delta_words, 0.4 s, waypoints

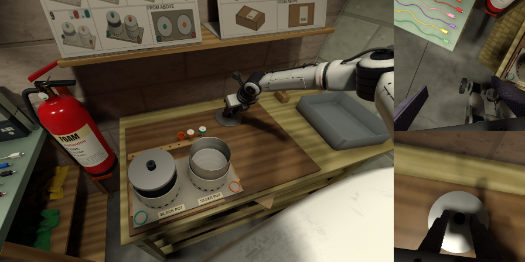R 158 527 612, -16 88 44, 94 0 34, 42. L -446 171 13, 0 100 0, 63 0 78, 128. Base. Head -26 47. Camera 1329, 0 73 68, 100 0 0

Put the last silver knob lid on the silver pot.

R down 4 tipaway 0 close 24 L near 1 tipaway 0 B500500500
